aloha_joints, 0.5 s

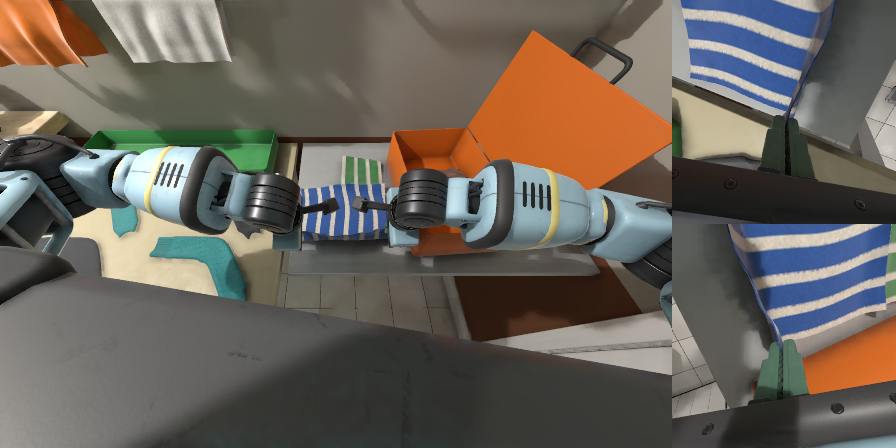R joints 103 28 -93 115 56 -83 -12, 475 -70 852, 34 5 -94, 92 18 34, 2. L joints 103 39 -96 128 54 -89 11, 432 145 853, 34 6 -94, -92 -17 -35, 2. Torso joints 414. Base. Head 9 57. Camera 179 11 1306, 53 9 -84, 16 -99 0
[1.797, 0.684, -1.669, 2.230, 0.936, -1.550, 0.192, 0.02, 1.795, 0.496, -1.628, 2.001, 0.974, -1.446, -0.204, 0.02, 0.414, 0.000, 0.000, 0.000, 0.162, 1.001]

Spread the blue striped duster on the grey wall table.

[1.710, 0.654, -1.740, 2.318, 0.775, -1.601, 0.324, 0.00, 1.721, 0.528, -1.693, 2.130, 0.813, -1.465, -0.083, 0.01, 0.414, 0.000, 0.000, 0.000, 0.161, 1.000]
